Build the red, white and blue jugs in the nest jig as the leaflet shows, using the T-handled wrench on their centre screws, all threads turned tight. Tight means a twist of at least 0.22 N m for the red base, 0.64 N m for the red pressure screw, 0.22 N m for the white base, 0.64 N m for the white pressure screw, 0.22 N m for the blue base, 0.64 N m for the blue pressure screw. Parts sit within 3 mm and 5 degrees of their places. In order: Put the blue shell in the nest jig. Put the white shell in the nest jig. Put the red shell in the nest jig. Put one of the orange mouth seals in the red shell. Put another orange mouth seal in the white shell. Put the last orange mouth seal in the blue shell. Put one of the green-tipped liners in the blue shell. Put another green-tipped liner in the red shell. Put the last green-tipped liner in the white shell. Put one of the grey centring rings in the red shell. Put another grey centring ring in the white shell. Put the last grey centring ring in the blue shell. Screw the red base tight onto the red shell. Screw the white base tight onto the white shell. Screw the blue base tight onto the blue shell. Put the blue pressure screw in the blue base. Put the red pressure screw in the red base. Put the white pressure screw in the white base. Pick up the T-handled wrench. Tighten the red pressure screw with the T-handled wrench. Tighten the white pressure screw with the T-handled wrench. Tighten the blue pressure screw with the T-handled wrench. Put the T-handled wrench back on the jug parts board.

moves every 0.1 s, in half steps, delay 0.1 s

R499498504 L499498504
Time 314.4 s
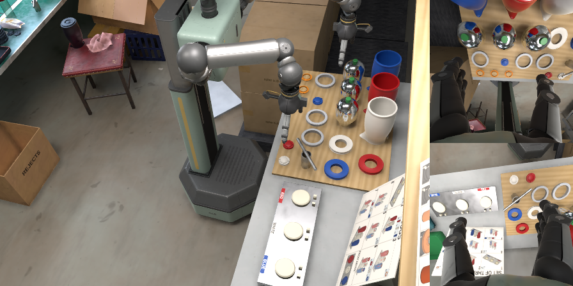C550 R535795510501600500534500594126t500425645i523574647m500574647r477574647e459715514 L602805614500600500467500405126t500576645i523426647m500426647r477426647e557722675

R499496504 L497496503
R499488502e506490502 L497488501e501492496
R497478501e506480500 L497478501e501482496
R497468503e506470500 L499470504e503472497
R497460503e506462500 L499462504e503466497
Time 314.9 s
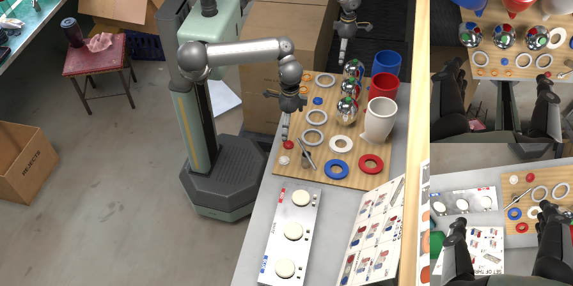C550 R535792510501600500534500594126t500425645i523574647m500574647r477574647e459712514 L602802614500600500467500405126t500576645i523426647m500426647r477426647e557718675

R499452504e506456502 L499454504e502458494
R499446504e506452506 L497446503e498456493
R499446504e506454506 L497448503e498456493
R497454503e508458502 L499454504e500460494
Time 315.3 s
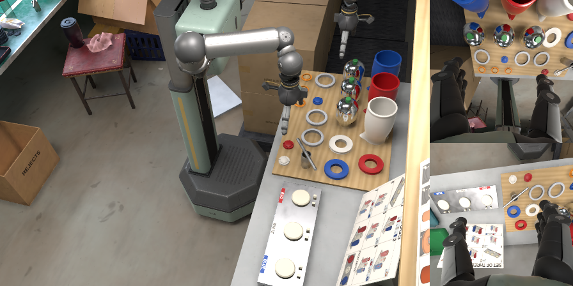C550 R535782510501600500533500594126t500425645i523574647m500574647r477574647e459701515 L602791614500600500467500405126t500576645i523426647m500426647r477426647e557708675

R499458504e508460501 L499458502e502462494
R499458502e508458501 L499458502e502462494
R499456502e506458502 L499458504e501460496
R497456503e506458502 L499458504e501460496
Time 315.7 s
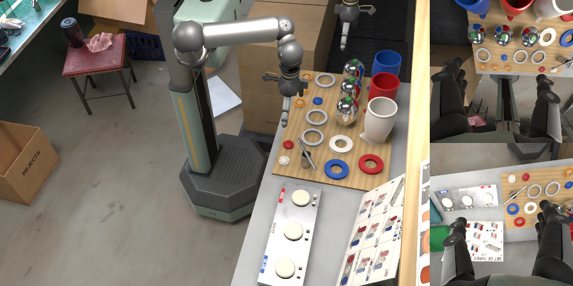C550 R535772510501600500534499594126t500425645i523574647m500574647r477574647e459692515 L602782614500600500467500405126t500576645i523426647m500426647r477426647e557699675

R496456505e506458502 L497456503e501462496
R497458503e506460500 L497458503e502462494
R499456502e508458501 L499458504e502462494
R499456502e508458502 L499456504e502460494
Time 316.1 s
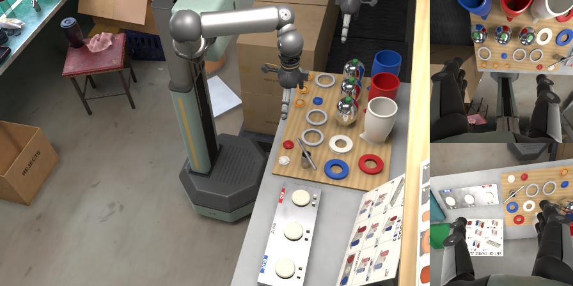C550 R535763510501600500534500594126t500425645i523574647m500574647r477574647e459683515 L602773614500600500467500405126t500576645i523426647m500426647r477426647e557690675

R499458504e506458500 L499458502e501462496
R498458506e506460500 L497460503e501462496
R497458503e506460500 L497458503e501462496
R497456503e506458500 L499456504e501462496
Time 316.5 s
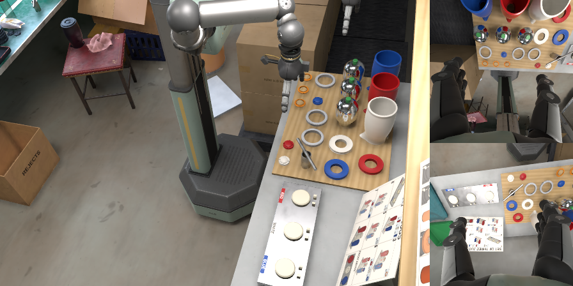C550 R535754510501600500533499594126t500425645i523574647m500574647r477574647e459674515 L602764614500600500467500406126t500576645i523426647m500426647r477426647e557681675

R497456503e506458502 L497458503e502462494
R499456504e508458502 L497458503e502462494
R499458504e508460501 L499458504e502462494
R499456504e508458501 L499458504e502462494
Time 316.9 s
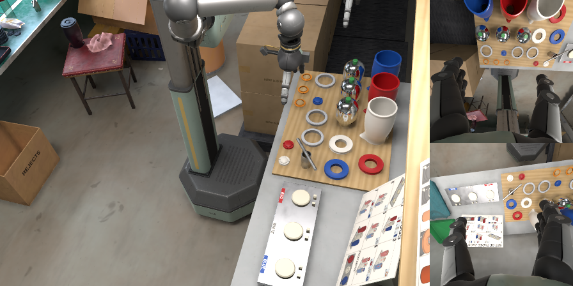C550 R535745510501600500534500594126t500425645i523574647m500574647r477574647e459665515 L602755614500600500467500405126t500576645i523426647m500426647r477426647e557672675

R499458504e506458500 L499458504e502462494
R497462503e507460498 L497462503e503462497
R497470503e508464496 L497470503e505466497
R499478504e507476498 L497480503e505480497
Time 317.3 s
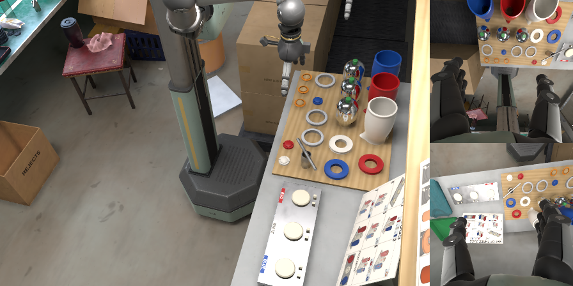C550 R535737510501600500534500594126t500425645i523574647m500574647r477574647e459657514 L602747614500600500467500405126t500576645i523426647m500426647r477426647e557664675

Le504494495
hold
hold
hold
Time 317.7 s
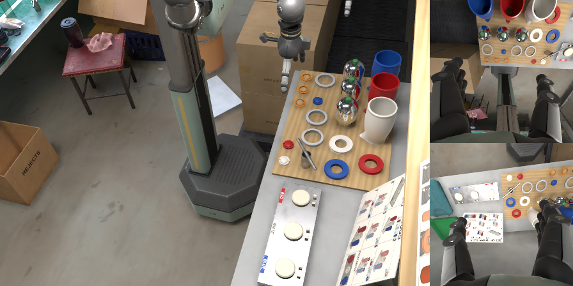C550 R535735510501600500534500594126t500425645i523574647m500574647r477574647e459656514 L602745614500600500467500405126t500576645i523426647m500426647r477426647e558663675

R497496503
Lt500499500i500501500m500501500r500501500
R487496508 L503504509500498500500t500497502i500502501m500502501r500502501
R476496515499500502500e487494506 L509514518500496500500t500499500i500501500m500501500r500501500
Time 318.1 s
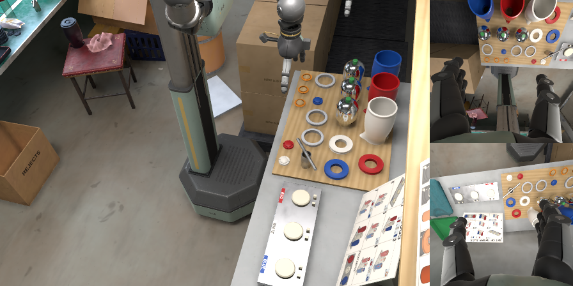C550 R534735510501600500534500594126t500425645i523574647m500574647r477574647e458656514 L603745614500600500468500405126t500575645i523427647m500427647r477427647e558663676

R455498528e467488511 L519534531500492500500t500497501i500501500m500501500r500501500
R439496539e448494504 L530556545500488500500t500491502i500504501m500504501r500504501
R432496543e442502498 L537574556500480500500t500486504i500507502m500507502r500507502
R435498538e445496508 L542584560500474500500t500502499i500499500m500499500r500499500
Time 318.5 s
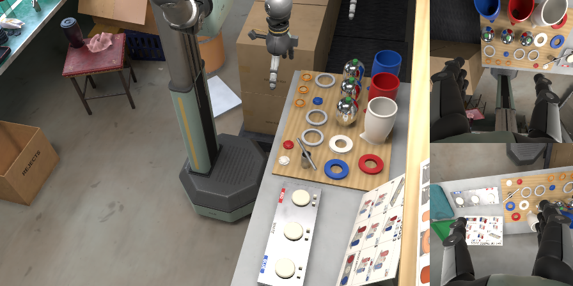C550 R523735517500600500533500594126t500425645i523574647m500574647r477574647e447655515 L609757622500600500477500403119t500567647i523431648m500431648r477431648e563669681

R453498529e461492511 L546590561498470499500i500497499m500497499r500497499
R471498520e481496507 L546590559499468497500t500508497
R486498510 L546592559501466498500e535572528
L546590559500464500500e532576525
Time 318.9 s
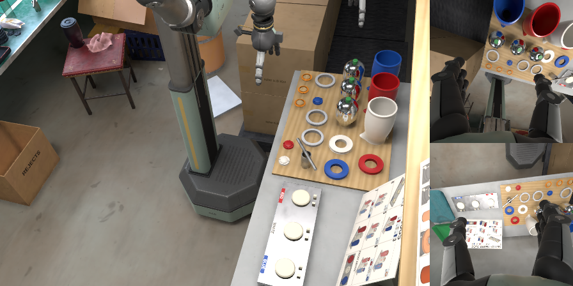C550 R516735522500600500533500594126t500425645i523574647m500574647r477574647e440654516 L620777634500600500501500400126t500573646i523428647m500428647r477428647e570682687

L546590561500464500500
L544588558501464498500e522574517
L542586560499466497500e521578513
L544586560499468497500e517578505
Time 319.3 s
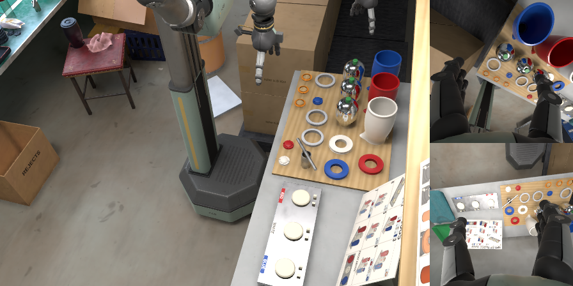C550 R516735521500600500533500594126t500425645i523574647m500574647r477574647e440654516 L630797647499600500528500404126t500573645i523428647m500428647r477428647e575698692

L544584558501472498500e513578498
L540582553501476498500e510576488
R497500501 L532572544500482500500
L525556535500488500500
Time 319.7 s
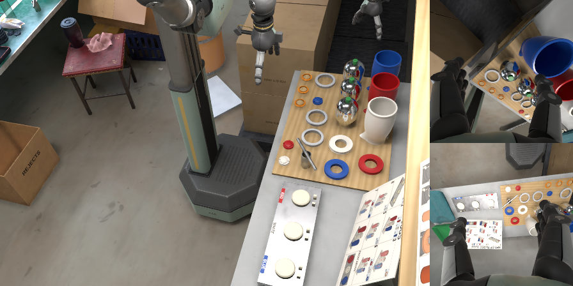C550 R516735522500600500533500594126t500425645i523574647m500574647r477574647e440654516 L639815659499600500545501411126t500573645i523428647m500428647r477428647e578714690

L515538524
L506522513499498497500
L500510506
hold
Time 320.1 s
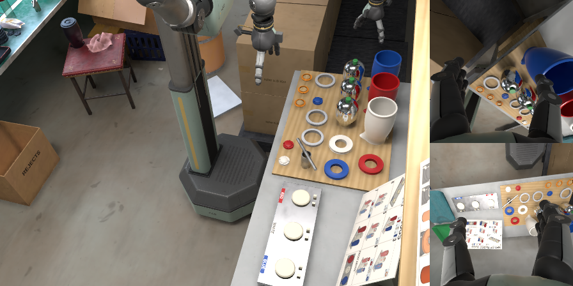C550 R516735522500600500533500594126t500425645i523574647m500574647r477574647e440654516 L642821662500600500547500412126t500573645i523428647m500428647r477428647e578719689

hold
hold
hold
hold
R495496503 L495496503
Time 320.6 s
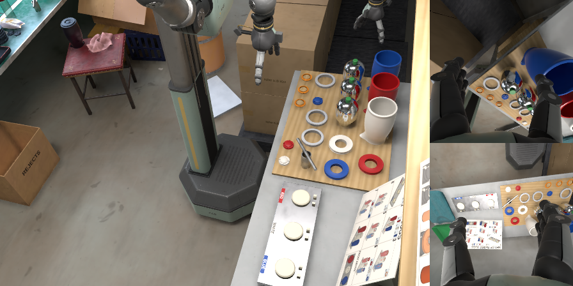C550 R516735522500600500533500594126t500425645i523574647m500574647r477574647e440654516 L642821662500600500547500412126t500573645i523428647m500428647r477428647e578719689

hold
hold
L496498501
hold
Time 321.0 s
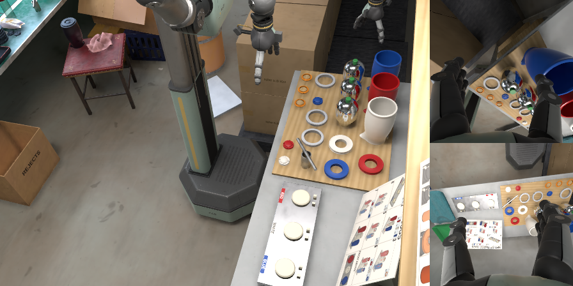C550 R516735522500600500533500594126t500425645i523574647m500574647r477574647e440654516 L642821662500600500547500412126t500573645i523428647m500428647r477428647e578718689

hold
B506498492
B517493477
B527488462
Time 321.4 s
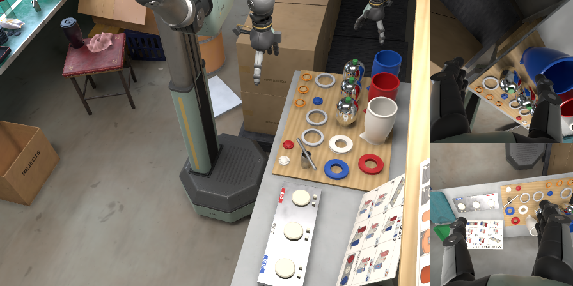C550 R514734520500600500536500593126t500425645i523574647m500574647r477574647e439654515 L644820656500600499545499411126t500573645i523428647m500428647r477428647e582719684

B531487457
B528488462
B518493476
hold
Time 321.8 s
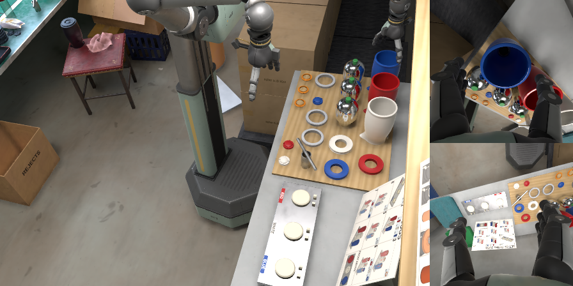C550 R513736501499600501546499589126t500425645i523574647m500574647r477574647e435654509 L656822623499600501535501406126t500573645i523428647m500428647r477428647e595719661

hold
hold
hold
R510506488 L503506490502500501500
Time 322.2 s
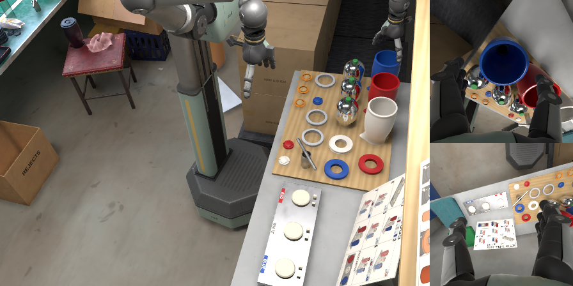C550 R509734507500600499546500589126t500425645i523574647m500574647r477574647e434654509 L653820628500600499535499406126t500573645i523428647m500428647r477428647e595718663

L507506485
hold
hold
hold
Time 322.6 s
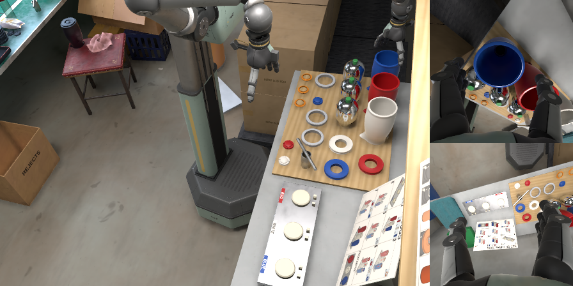C550 R511735503499600501546500589126t500425645i523574647m500574647r477574647e435654509 L655821624500600501535501406126t500573645i523428647m500428647r477428647e595718661

hold
R498498506 L499512504
L504532499e496540473
R504502495 L503544497e494548473
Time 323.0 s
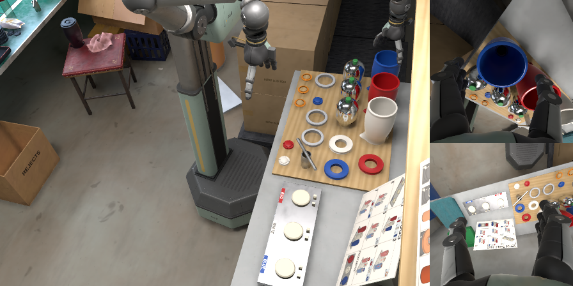C550 R510735504500600500546500589126t500425645i523574647m500574647r477574647e435654509 L654824626500600500535500406126t500573645i523428647m500428647r477428647e594722660

L501544498
L497532501
L494518505
hold
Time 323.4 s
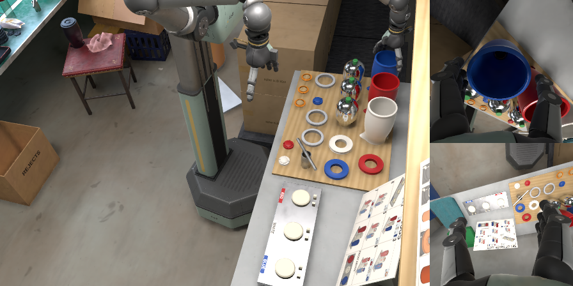C550 R511735504500600500546500589126t500425645i523574647m500574647r477574647e435654509 L655832625500600500535500406126t500573645i523428647m500428647r477428647e594728657

L497500503
hold
hold
hold
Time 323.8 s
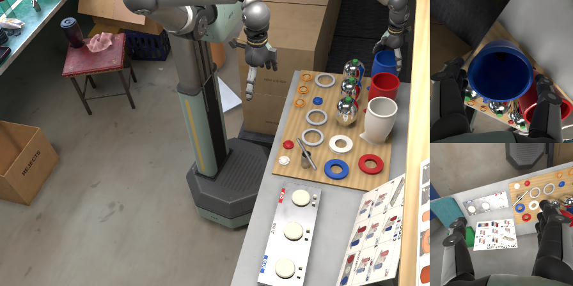C550 R511735504500600500546500589126t500425645i523574647m500574647r477574647e435654509 L655832625500600500535500406126t500573645i523428647m500428647r477428647e593728656

hold
hold
L494498505t500499500i500501500m500501500r500501500
L494500506t500495500i500505500m500505500r500505500
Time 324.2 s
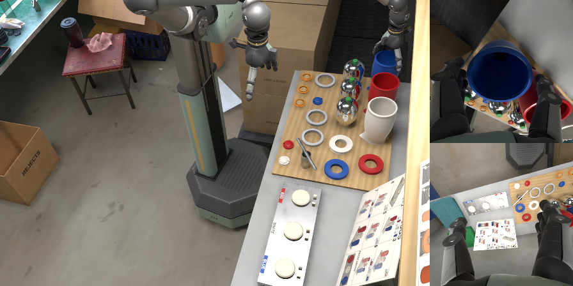C550 R511735504500600500546500589126t500425645i523574647m500574647r477574647e435654509 L655832625500600500535500406126t500573645i523428647m500428647r477428647e593728657

Lt500492500i500508500m500508500r500508500
Lt500490500i500510500m500510500r500510500
Lt500491499i500510499m500510499r500510499
Lt500492499i500510499m500510499r500510499
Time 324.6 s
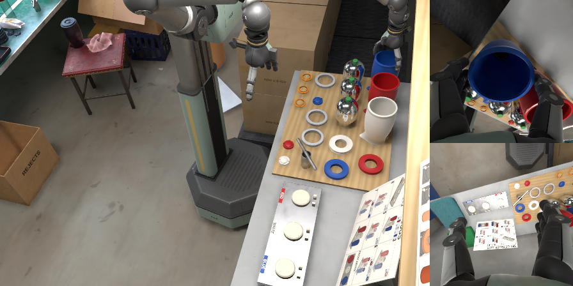C550 R511735504500600500546500589126t500425645i523574647m500574647r477574647e435654509 L655832626500600500535500406109t500564645i523439647m500437647r477439647e594728657

Lt500500501i500500501m500502501r500500501
Lt500487504i500503502m500507503r500503502
Lt500473504i500510502m500513503r500509502
Lt500470502i500513501m500517502r500514501
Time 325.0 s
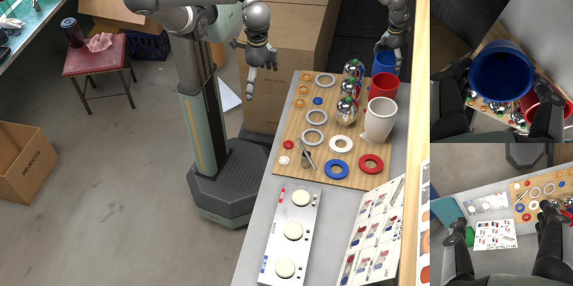C550 R511735504500600500546500589126t500425645i523574647m500574647r477574647e435654509 L655832626500600500535500406108t500563646i523442648m500437647r477441648e594728657

L497498503t500469500i500516500m500521501r500518500
L495484503t500469499i500516500m500522501
L495464503
L495432503500498500500t500468500m500520501r500516501
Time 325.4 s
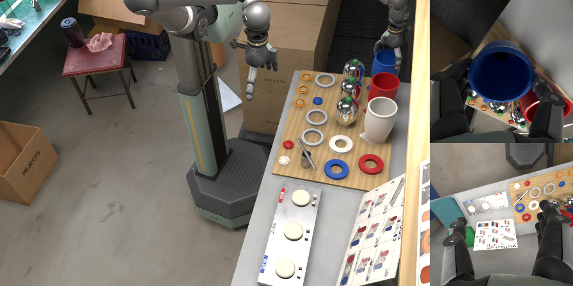C550 R511735504500600500546500589126t500425645i523574647m500574647r477574647e435654509 L655829626500600500535500406106t500563645i523444647m500439647r477443647e594725659

L492408504
L490394505500498500500
L486390504
L484390503500498500500
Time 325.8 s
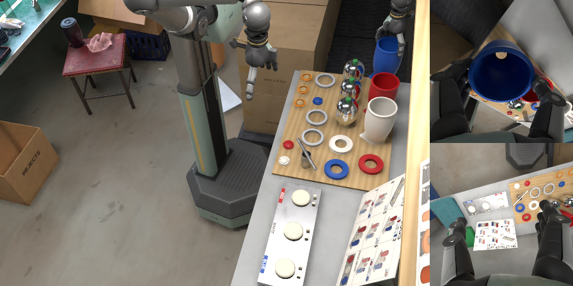C550 R511735504500600500546500589126t500425645i523574647m500574647r477574647e435654509 L654808626500600500536500407106t500563645i523444647m500439646r477443647e595711667

L480390504
L471392505499496502500e489432522
L462392507499494502500e484426522
L449398507502494501500e478424529
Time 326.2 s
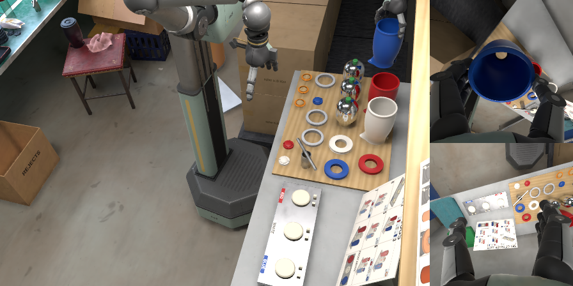C550 R511735504500600500546500589126t500425645i523574647m500574647r477574647e435654509 L648784627500600500539499408106t500563645i523444647m500439646r477443647e592696674

L436408509502494501500e473426533
L422430507499494502500e473438540
L411452503499492502500e473452544
L403482496499490502500e480468538
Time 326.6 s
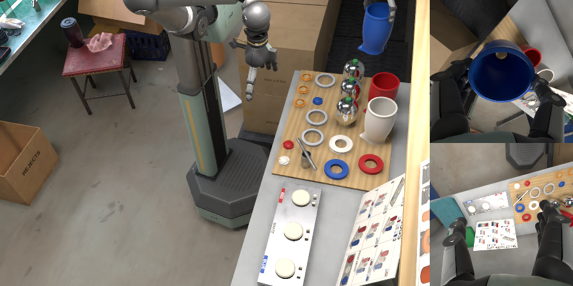C550 R510735504500600500546500589126t500425645i523574647m500574647r477574647e435654509 L632769628501600500544500410106t500563645i523444647m500439646r477443647e586682685

L399506489499488502500e488488532
L411520482499488502500
L429526478499490502500
L455522484
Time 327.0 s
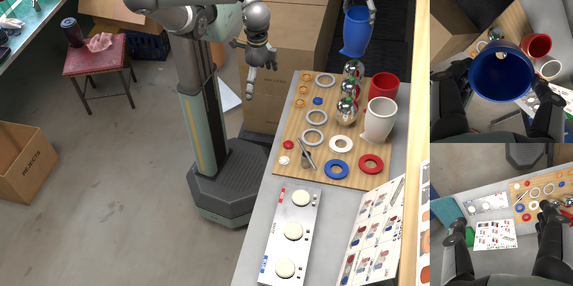C550 R511735504500600500546500589126t500425645i523574647m500574647r477574647e435654509 L614772625500600500551500414106t500563645i523444647m500439646r477443647e585681690

L474514490500498500500
L487506496500498500500
hold
hold
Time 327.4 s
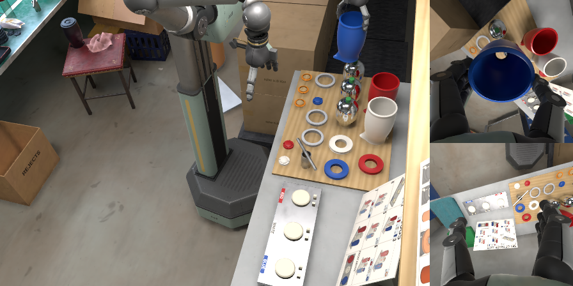C550 R511735504500600500546500589126t500425645i523574647m500574647r477574647e435654509 L611774623500600500553500415106t500563645i523444647m500439646r477443647e585682690

L497496501
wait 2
L498498499
L500498500
L500498500
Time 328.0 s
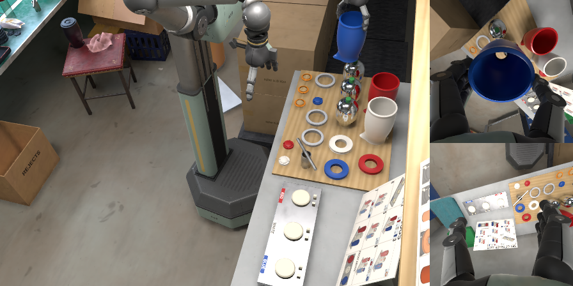C550 R511735504500600500546500589126t500425645i523574647m500574647r477574647e435654509 L611774623500600500552500415106t500563645i523444647m500439646r477443647e585682690

hold
hold
B501498499
B504492495
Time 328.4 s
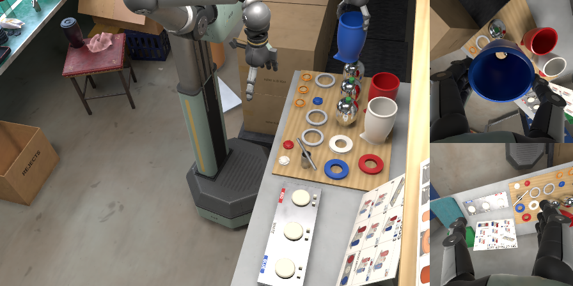C550 R511735504500600500546500589126t500425645i523574647m500574647r477574647e435654509 L611774622500600500552500415106t500563645i523444647m500439646r477443647e585682689

B507483489
B510473483
B513465479
B516457474
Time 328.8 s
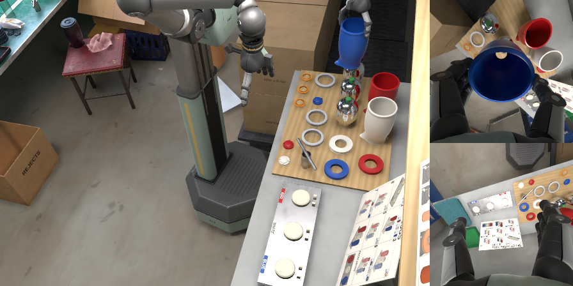C550 R504735491499600500550500587126t500425645i523574647m500574647r477574647e428654499 L610775605500600500548500412106t500563645i523444647m500439646r477443647e587682672

B519450469
B520445466
B521442464
B522437462
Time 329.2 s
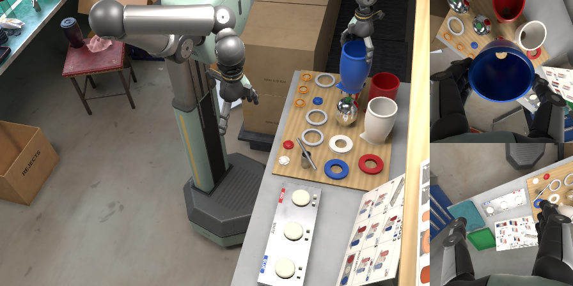C550 R487735463500600500559500581126t500425645i523574647m500574647r477574647e412654479 L603775565500600500539500408106t500563645i523444647m500439646r477443647e587682635

B523435460
B523436460
B523437460
B523438462
